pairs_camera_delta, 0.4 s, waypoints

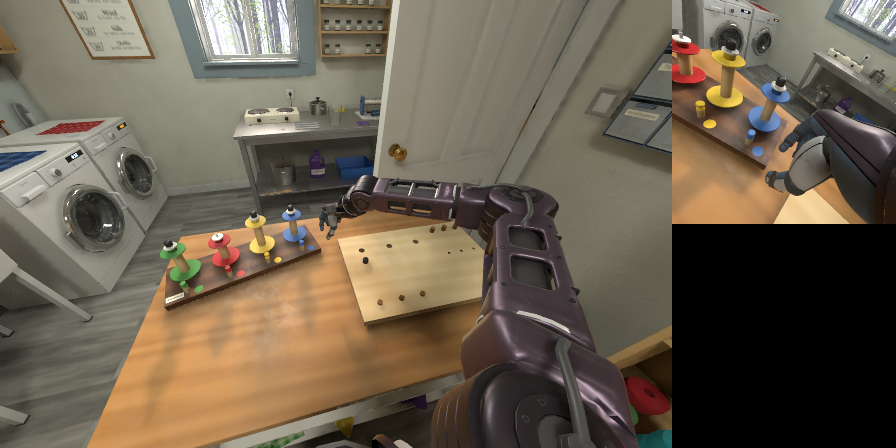R -30 22 647, -25 82 51, -47 -57 68, 16, tips 12 19 104, 13 60 106, 5 36 62, -8 34 56, -17 33 50. Base. Head -32 39. Camera 549, 0 -77 -64

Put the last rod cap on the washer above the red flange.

position x=+132 y=+63 z=+24 rotation rx=-1.7 ry=-2.4 rz=+2.6 grip=+1 thumb thumb_x=+0 thumb_y=+0 thumb_z=+0 index index_x=+0 index_y=+0 index_z=+0 middle middle_x=+0 middle_y=+0 middle_z=+0 ring ring_x=+0 ring_y=+0 ring_z=+0 little little_x=+0 little_y=+0 little_z=+0 | base forward=+0 left=+0 turn_left=+0.0 | head pan=+0.1 tilt=+0.0
